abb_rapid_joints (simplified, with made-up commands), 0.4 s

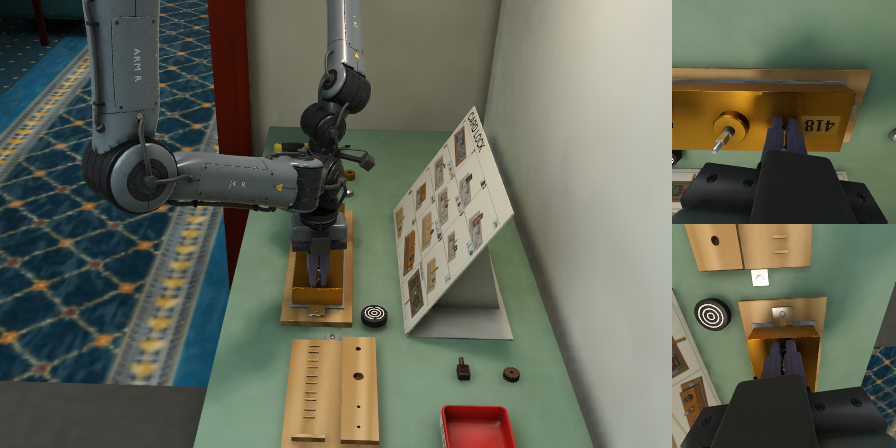R joints -8 16 -41 90 -23 -73 147, 251 -83 71, 0 0 -100, -99 -14 0, 8. L joints 50 23 -118 90 -44 -36 -40, 252 115 71, 0 0 -100, 18 98 0, 8. Torso joints 741. Base. Camera 288 -1109 849, -1 84 -54, 100 2 2
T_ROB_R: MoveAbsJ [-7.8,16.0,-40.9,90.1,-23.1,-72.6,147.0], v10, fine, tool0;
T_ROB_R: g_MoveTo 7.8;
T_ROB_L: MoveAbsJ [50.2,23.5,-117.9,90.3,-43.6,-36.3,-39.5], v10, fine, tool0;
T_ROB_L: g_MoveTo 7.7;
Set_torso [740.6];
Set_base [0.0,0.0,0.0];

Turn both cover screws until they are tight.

T_ROB_R: MoveAbsJ [-8.3,15.8,-40.6,90.4,-21.9,-72.7,147.9], v10, fine, tool0;
T_ROB_R: g_MoveTo 0.0;
T_ROB_L: MoveAbsJ [50.6,23.3,-118.6,90.4,-43.3,-36.1,-41.6], v10, fine, tool0;
T_ROB_L: g_MoveTo 0.0;
Set_base [0.1,0.0,0.0];
